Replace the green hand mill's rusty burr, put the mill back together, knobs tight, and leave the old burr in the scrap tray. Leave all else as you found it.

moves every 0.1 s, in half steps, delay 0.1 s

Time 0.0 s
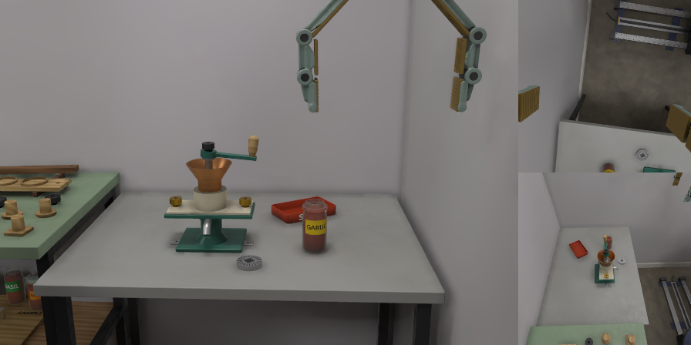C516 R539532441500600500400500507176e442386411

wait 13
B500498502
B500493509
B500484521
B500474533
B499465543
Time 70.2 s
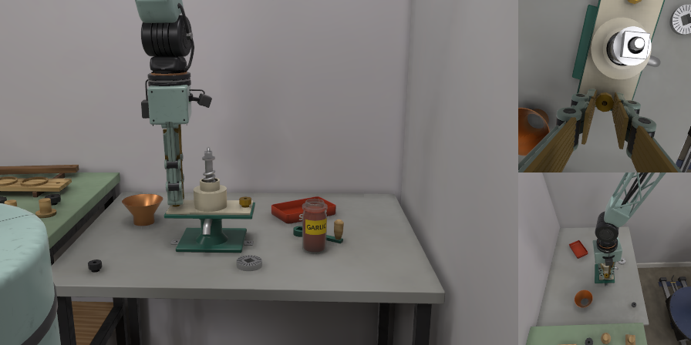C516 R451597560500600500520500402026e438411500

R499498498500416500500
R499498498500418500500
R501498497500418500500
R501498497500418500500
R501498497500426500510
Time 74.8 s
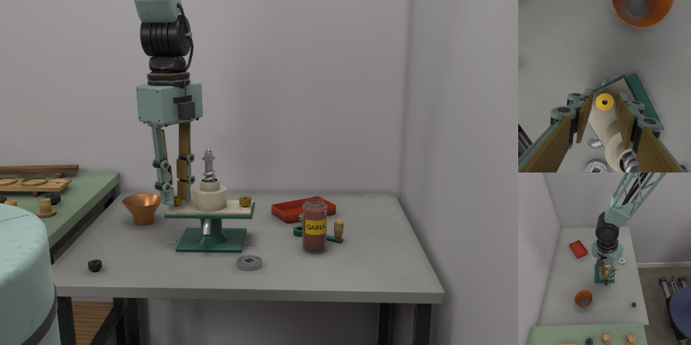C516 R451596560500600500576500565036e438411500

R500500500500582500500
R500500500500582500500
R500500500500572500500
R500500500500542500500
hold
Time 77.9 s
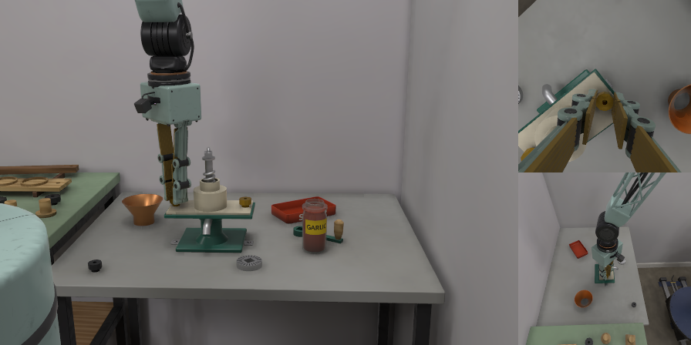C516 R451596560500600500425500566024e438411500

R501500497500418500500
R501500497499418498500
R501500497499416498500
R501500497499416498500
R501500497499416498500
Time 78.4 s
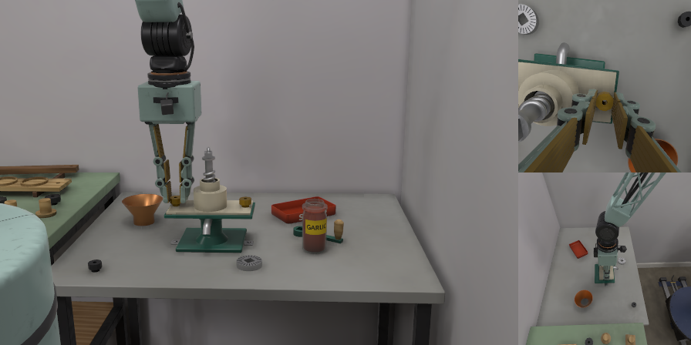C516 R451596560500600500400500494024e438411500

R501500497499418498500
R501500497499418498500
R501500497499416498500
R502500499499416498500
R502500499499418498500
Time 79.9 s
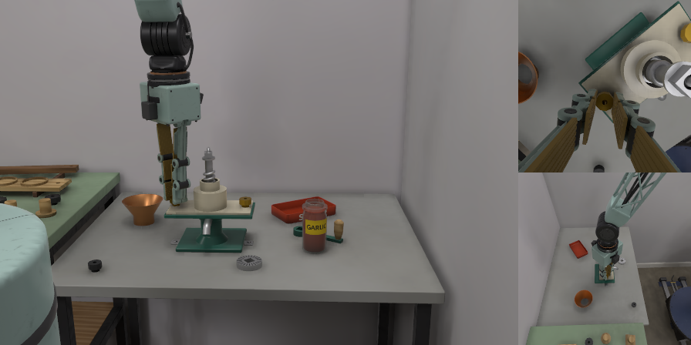C516 R451596560499600500574500432024e438411500

R502500499501426497512
R502500499499458498500
hold
R503500501500500500500
hold
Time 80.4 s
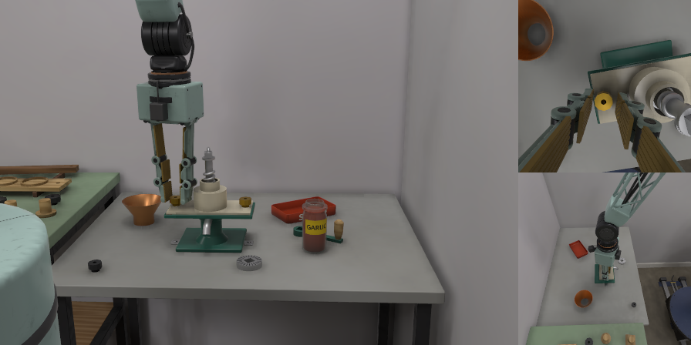C516 R451596560500600500592500462037e438411500

hold
R498500501
hold
hold
R500500500500536500500
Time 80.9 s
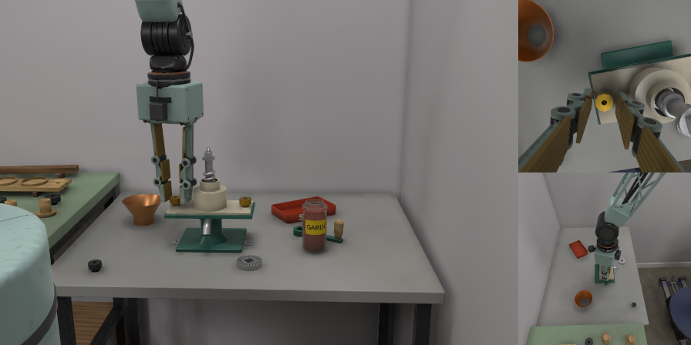C516 R451596560500600500592500462037e438411500

R500500500500570500500
R500500500500582500500
R500500500500584500500
R500500500500584500500
R500500500500582500500
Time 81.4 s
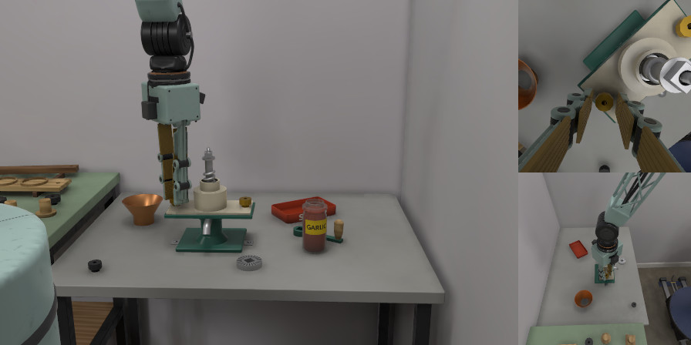C516 R451596560500600500543500410037e438411500

R500500500500582500500
R500500500500584500500
R500500500500584500500
R500500500500582500500
R500500500500582500500
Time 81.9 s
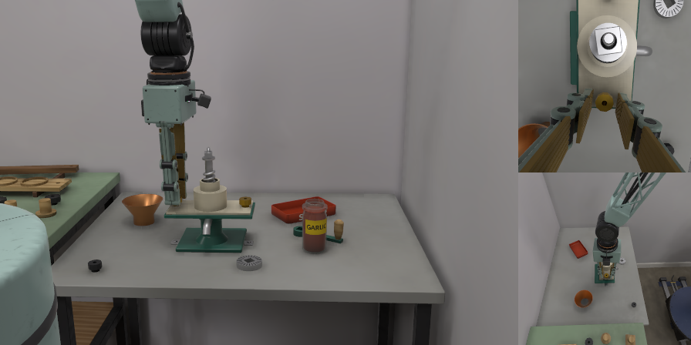C516 R451596560500600500468500405037e438411500

R500500500500584500500
R500500500500584500500
R500500500500582500500
R500500500500582500500
R500500500500584500500
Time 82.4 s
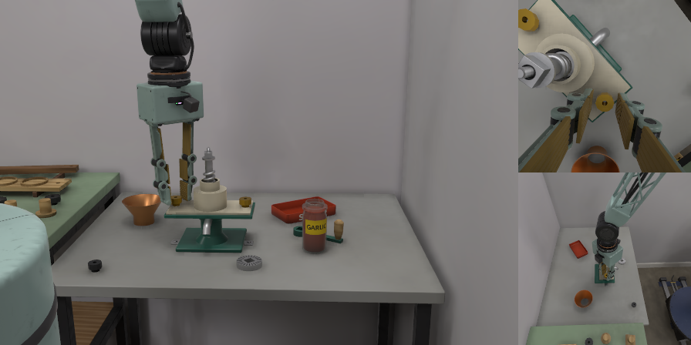C516 R451596560500600500410500456037e438411500

R500500500500584500500
R500500500500582500500
R500500500500582500500
R500500496500584500500
R499500487500586500500
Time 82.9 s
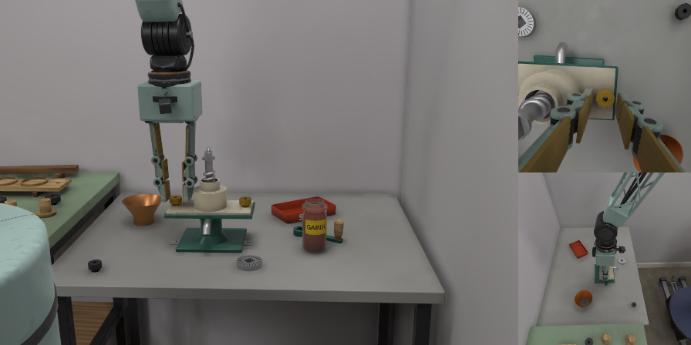C516 R451596563500600500407500538036e438411500

R497502481500586500500
R496502486502588499500
R499500498502586499500
R500500500500584500500
R501500502500584500500
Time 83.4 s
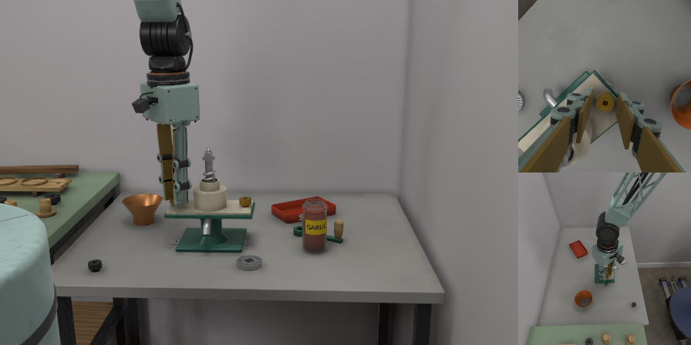C516 R451596560501600500455500589037e437411500

R501500502500584500500
R500500500500582500500
R500500500501582502500
R500500500501584502500
R500498500500584500500
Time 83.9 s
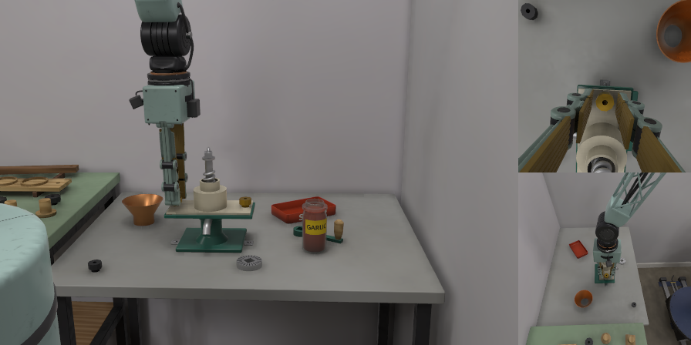C516 R451596560500600500532500595037e438411500

R500500500500582500500
R500502500500582500500
R500500500500584500500
R500500500500584500500
R500500500500582500500
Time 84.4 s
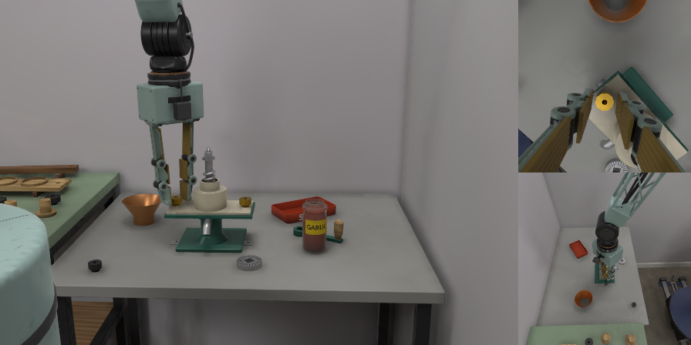C516 R451596560500600500589500545037e438411500

R500500500500582500500
R500500500500572500500
R500500500500542500500
R500500500
hold
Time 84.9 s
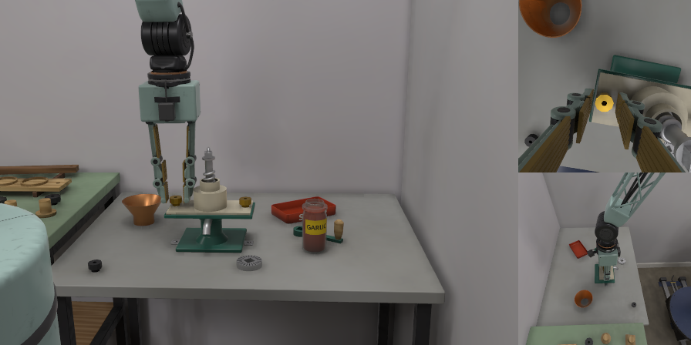C516 R451596560500600500600500497037e438411500

R501500497500500500463
hold
hold
hold
hold
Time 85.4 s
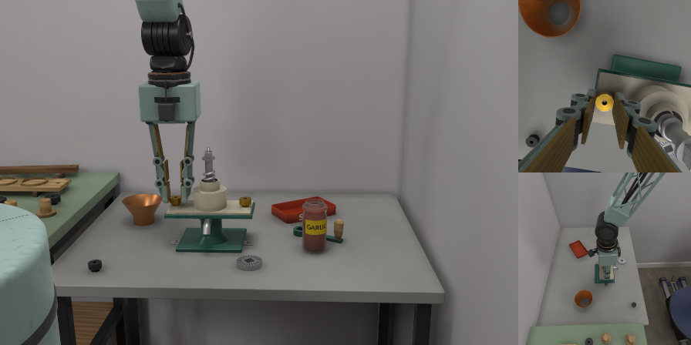C516 R451596560500600500600500496027e438411500

hold
hold
hold
R502500499500464500500
R502500499500428500500
R502500499500416500500
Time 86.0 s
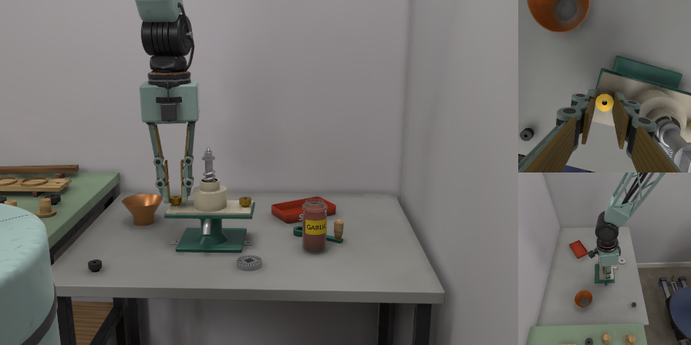C516 R451596560500600500598500521026e438411500

R502500499500416500500
R502500499500414500500
R502500499500414500500
R502500499500414500500
R502500499499414498500
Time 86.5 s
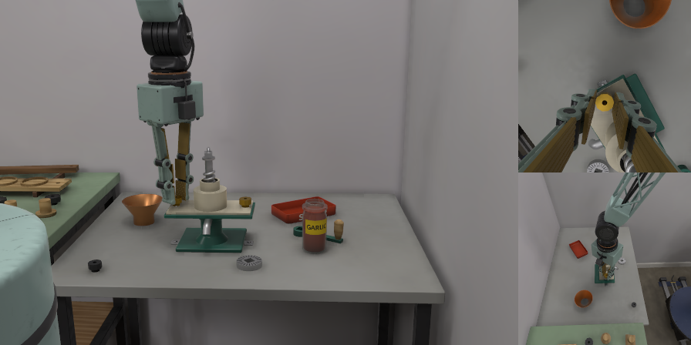C516 R451596560500600500554500584026e438411500

R502500499501416497500
R502500499500416500500
R502500499500414500500
R502500499500414500500
R502500499501414497500
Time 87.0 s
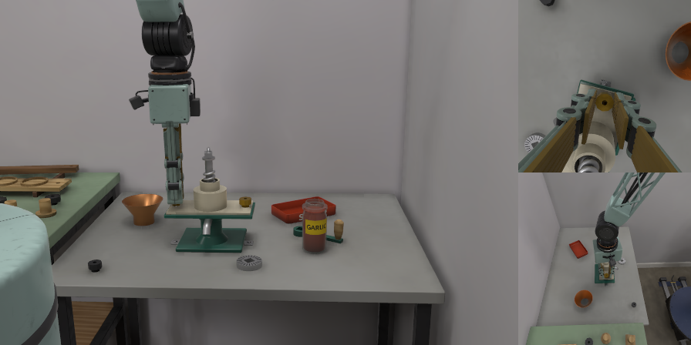C516 R451596560500600500479500598026e438411500

R502500499502414499500
R502500499499416498500
R502500499500416500500
R502500499500416500500
R502500499499416498500
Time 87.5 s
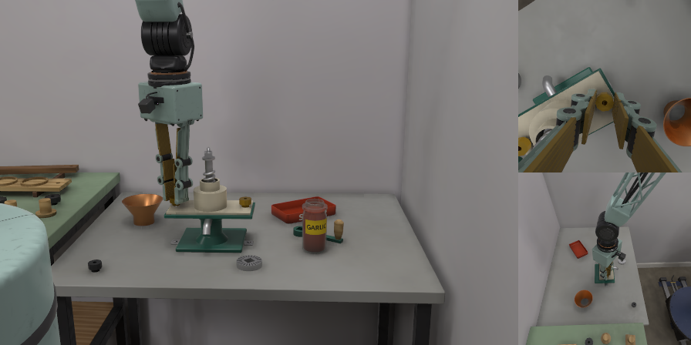C516 R451596560500600500416500554026e438411500

R502500499499416498500
R502500499499416498500
R502500499499416498500
R502500499499416498500
R502500499499418498500
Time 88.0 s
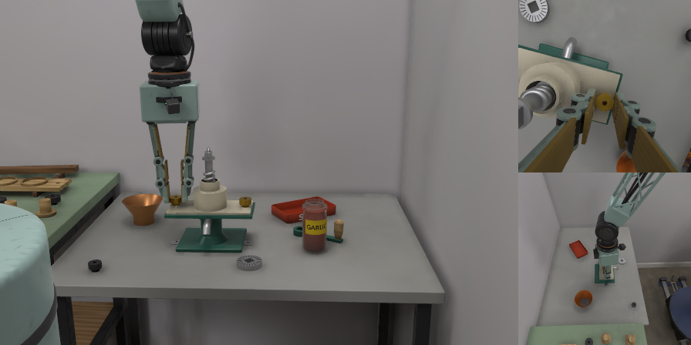C516 R451596560500600500404500472026e438411500

R502500499502416499500
R502500499502416499500
R502500499499416498500
R502500499498416497500
R502500499501416497500
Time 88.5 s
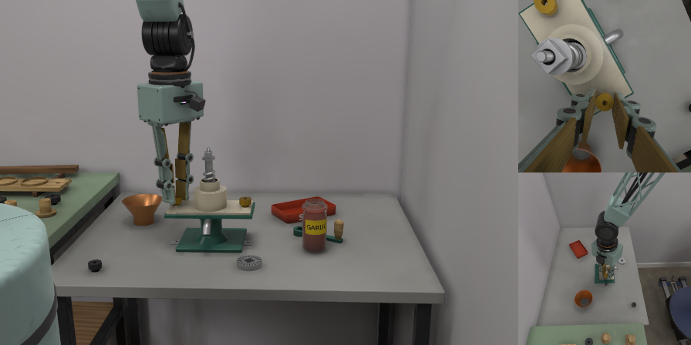C516 R451596560500600500446500416026e437411500

R502500499500416500500
R502500499500418500500
R502500499500418500500
R502498499500416500500
R502498499500416500500
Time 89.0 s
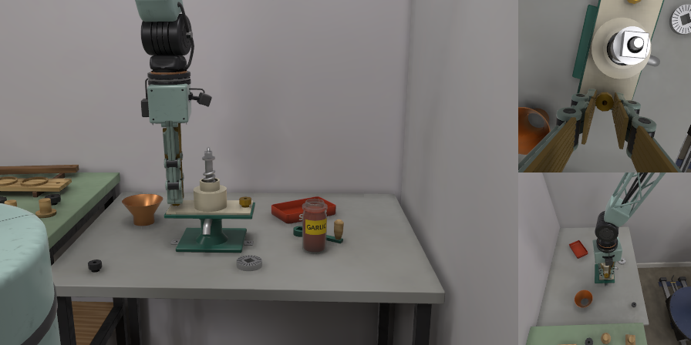C516 R451596560500600500520500402026e438411500

R502496499502416499500
R502494499502416499500
R502494499500416500500
R502492499500416500500
R502492499500426500500
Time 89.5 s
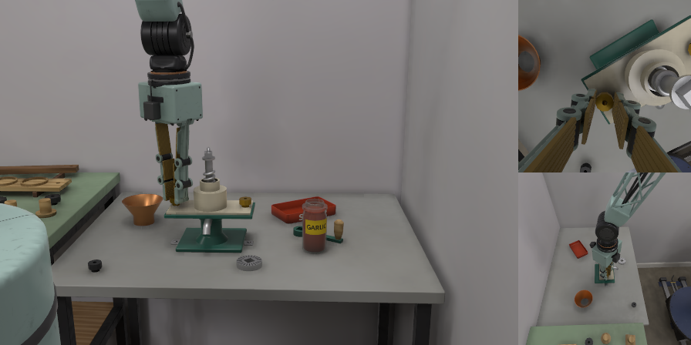C516 R451596560500600500583500445026e438411500

R502492499500458500500
hold
hold
R502496499500500500500
R502498499500500500510
R502500499
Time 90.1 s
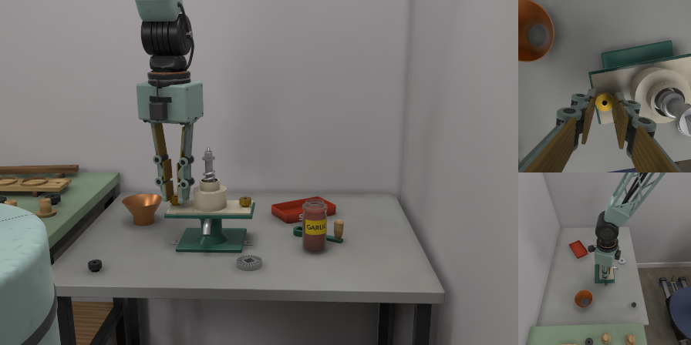C516 R451596560500600500592500462027e438411500

hold
hold
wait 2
R498500501500532500500
R500500500500566500500
R500500500500580500500
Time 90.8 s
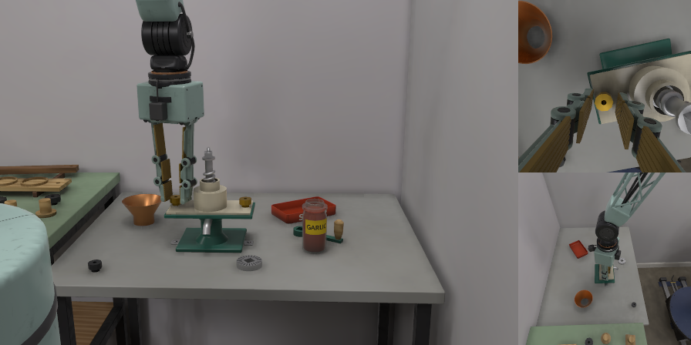C516 R451596560500600500585500447036e438411500

R500500500500580500500
R500500500500578500500
R500500500500578500500
R500500500500578500500
R500500500500578500500
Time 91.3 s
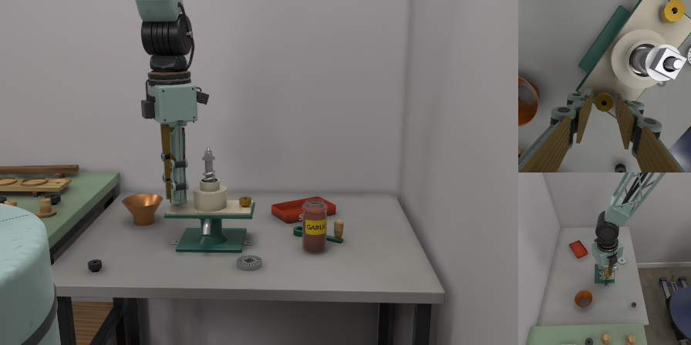C516 R451596560500600500526500404036e438411500

R500500500500578500500
R500500500500578500500
R500500500500580500500
R500500500500578500500
R500500500500578500500
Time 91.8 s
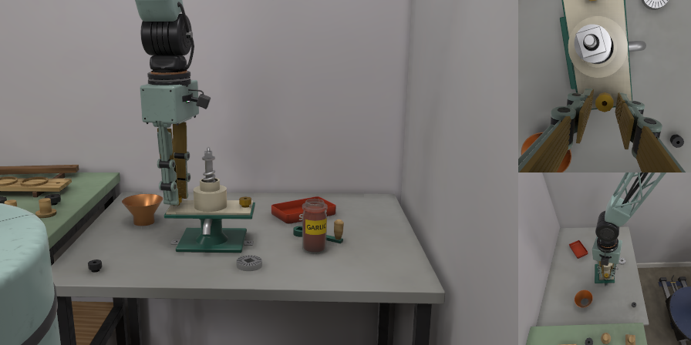C516 R451596560500600500454500411036e438411500

R500500500500572500500
R500500500500546500500
hold
hold
R500500500500500500464
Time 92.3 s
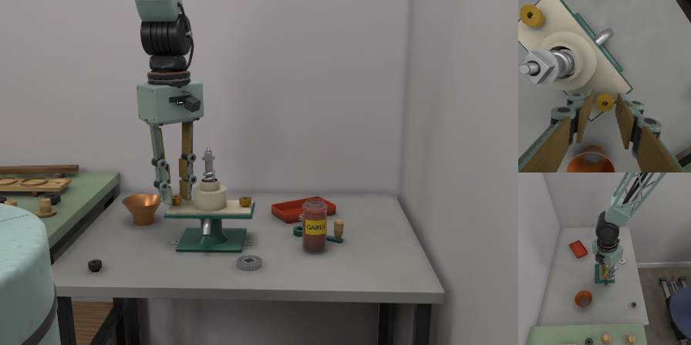C516 R451596560500600500422500438036e438411500

hold
hold
hold
hold
hold
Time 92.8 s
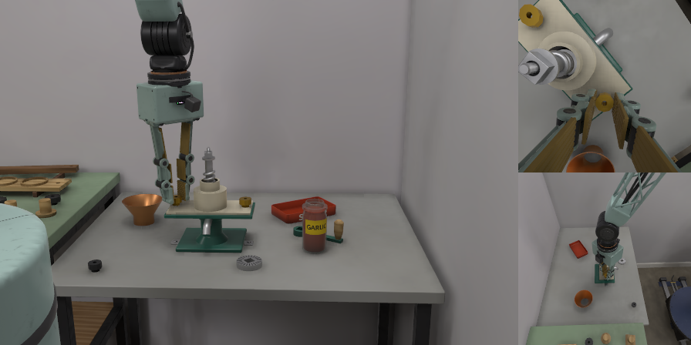C516 R451596560500600500422500438026e438411500

hold
hold
R500500500500466500500
R500500500500434500500
R500500500499422498500
R500500500499422498500
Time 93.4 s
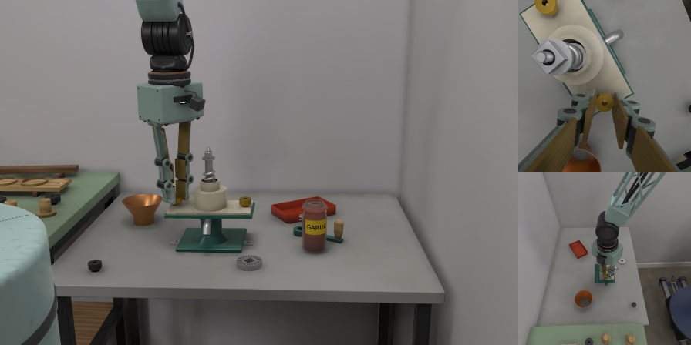C516 R451596560500600500445500417025e438411500

R500500500500422500500
R500500500501422502500
R500498500500422500500
R500498500499420498500
R500498500499420498500
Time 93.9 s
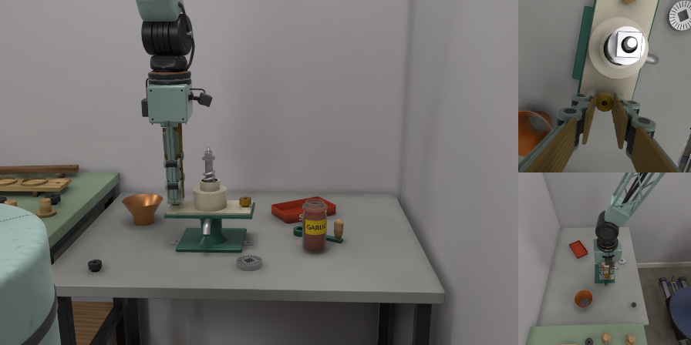C516 R451596560500600500515500401025e437411500

R499496498500422500500
R499494498500422500500
R502494499498422501500
R502492499498422501500
R502492499500428500500
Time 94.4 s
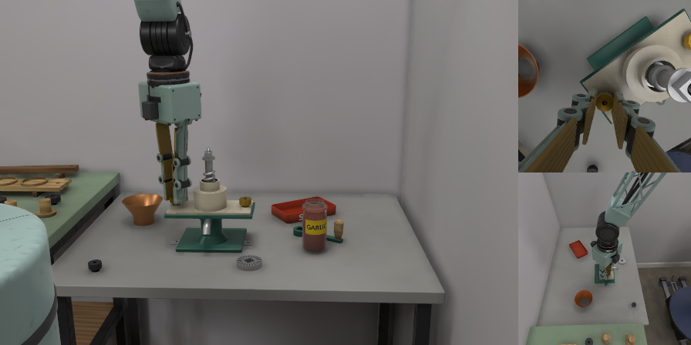C516 R451596560500600500578500438024e438411500

R499492498501454497500
hold
R500496500500498500500
hold
hold
